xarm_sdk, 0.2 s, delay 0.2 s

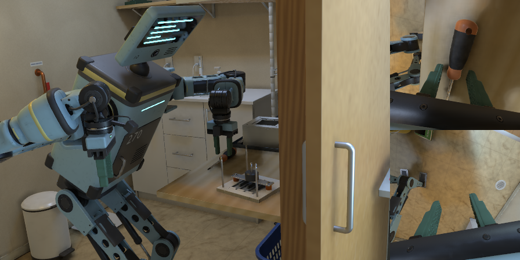R 290 -473 172, 0 0 -100, 39 -92 0, 50. L 370 165 37, 0 0 -100, 98 -17 0, 42. Base. Camera 913 -1279 542, -40 88 -26, 92 40 -7
right.set_servo_cartesian([290.0, -472.8, 172.1, -179.9, 0.0, 23.0])
right.set_gripper_position(389)
left.set_servo_cartesian([370.4, 165.0, 37.3, 179.9, 0.0, 79.9])
left.set_gripper_position(325)
base.move(0.0, 0.0, 0.0)

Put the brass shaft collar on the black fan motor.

right.set_servo_cartesian([289.8, -472.8, 172.2, -179.9, 0.0, 23.0])
left.set_servo_cartesian([374.9, 235.8, 102.1, 180.1, 0.1, 64.4])
left.set_gripper_position(196)
